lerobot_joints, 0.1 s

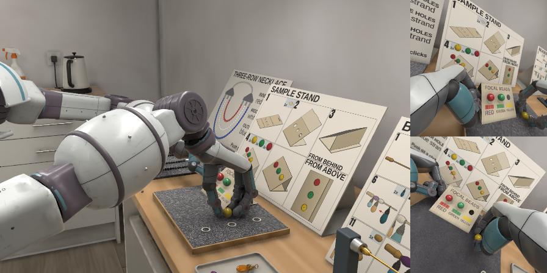R joints 115 27 -70 95 -117 74 -151, 826 56 39, -1 -1 -100, 80 59 -1, 17, tips 21 39 153, 29 77 155, 6 77 154. L joints 91 68 -61 125 27 -51 127, 775 217 30, 48 -67 -57, -81 -59 0, 0, tips 30 -54 100, 26 -60 154, 8 -55 93. Torso joints 280. Base. Camera 977 -748 419, -23 94 -26, 97 24 0
{"right_j1.pos": 114.6, "right_j2.pos": 27.0, "right_j3.pos": -69.7, "right_j4.pos": 95.0, "right_j5.pos": -116.7, "right_j6.pos": 73.6, "right_j7.pos": -151.5, "right_grip.pos": 15, "right_thumb_x.pos": 21.5, "right_thumb_y.pos": 39.2, "right_thumb_z.pos": 153.5, "right_index_x.pos": 29.4, "right_index_y.pos": 76.5, "right_index_z.pos": 154.7, "right_middle_x.pos": 5.8, "right_middle_y.pos": 77.3, "right_middle_z.pos": 154.4, "left_j1.pos": 91.1, "left_j2.pos": 67.9, "left_j3.pos": -61.5, "left_j4.pos": 125.5, "left_j5.pos": 26.9, "left_j6.pos": -51.0, "left_j7.pos": 127.1, "left_grip.pos": 0, "left_thumb_x.pos": 29.7, "left_thumb_y.pos": -54.1, "left_thumb_z.pos": 100.0, "left_index_x.pos": 25.9, "left_index_y.pos": -59.8, "left_index_z.pos": 153.7, "left_middle_x.pos": 8.3, "left_middle_y.pos": -54.8, "left_middle_z.pos": 92.7, "t1.pos": 279.6, "forward.pos": 0.0, "left.pos": 0.0, "turn_left.pos": 0.0}

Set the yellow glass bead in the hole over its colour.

{"right_j1.pos": 114.5, "right_j2.pos": 27.0, "right_j3.pos": -69.7, "right_j4.pos": 95.0, "right_j5.pos": -116.8, "right_j6.pos": 73.5, "right_j7.pos": -151.5, "right_grip.pos": 8, "right_thumb_x.pos": 21.4, "right_thumb_y.pos": 43.0, "right_thumb_z.pos": 153.5, "right_index_x.pos": 29.4, "right_index_y.pos": 73.0, "right_index_z.pos": 154.7, "right_middle_x.pos": 5.8, "right_middle_y.pos": 72.3, "right_middle_z.pos": 154.4, "left_j1.pos": 91.1, "left_j2.pos": 67.8, "left_j3.pos": -61.5, "left_j4.pos": 125.4, "left_j5.pos": 26.9, "left_j6.pos": -51.0, "left_j7.pos": 127.1, "left_grip.pos": 0, "left_thumb_x.pos": 29.9, "left_thumb_y.pos": -54.7, "left_thumb_z.pos": 99.2, "left_index_x.pos": 25.8, "left_index_y.pos": -61.4, "left_index_z.pos": 154.5, "left_middle_x.pos": 8.3, "left_middle_y.pos": -54.8, "left_middle_z.pos": 92.6, "t1.pos": 279.6, "forward.pos": 0.1, "left.pos": 0.0, "turn_left.pos": 0.0}
